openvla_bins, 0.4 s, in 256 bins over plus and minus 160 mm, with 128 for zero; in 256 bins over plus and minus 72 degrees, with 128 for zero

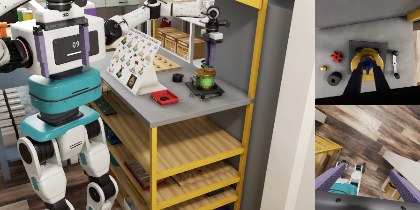R -265 -112 1026, -1 90 43, -67 31 -68, 128. L 272 -221 1844, -1 90 43, 46 38 -80, 26. Base. Camera 727, 1 -91 -43

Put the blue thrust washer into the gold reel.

128 128 128 128 128 128 255 128 134 131 128 128 128 87 128 128 128
